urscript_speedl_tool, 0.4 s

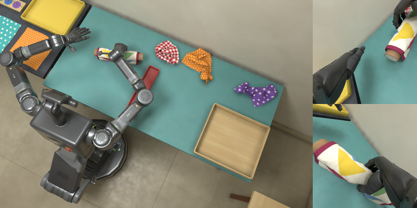R -235 1535 790, 0 100 0, 5 0 100, 49, tips 16 12 125, 21 76 125, 4 76 126, -13 75 121, -28 72 109. L -486 1496 845, 4 100 7, -57 9 -82, 29, tips 56 -104 74, 27 -143 97, 4 -153 102, -18 -145 98, -40 -122 85. Base. Camera 1626, 1 96 28, 100 -1 0

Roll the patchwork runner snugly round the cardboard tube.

speedl(in_tool([0.000, 0.081, -0.005, 0.00, 0.01, 0.20]), a=5) # right
rq_move(163) # right
set_thumb([0.000, 0.000, 0.000]) # right
set_index([0.000, 0.000, 0.000]) # right
set_middle([0.000, 0.000, 0.000]) # right
set_ring([0.000, 0.000, 0.000]) # right
set_little([0.000, 0.000, 0.000]) # right
speedl(in_tool([0.000, 0.000, 0.000, 0.00, 0.00, 0.00]), a=5) # left
rq_move(177) # left
set_thumb([0.000, 0.000, 0.000]) # left
set_index([0.000, 0.000, 0.000]) # left
set_middle([0.000, 0.000, 0.000]) # left
set_ring([0.000, 0.000, 0.000]) # left
set_little([0.000, 0.000, 0.000]) # left
set_base([0.000, 0.000, 0.000])
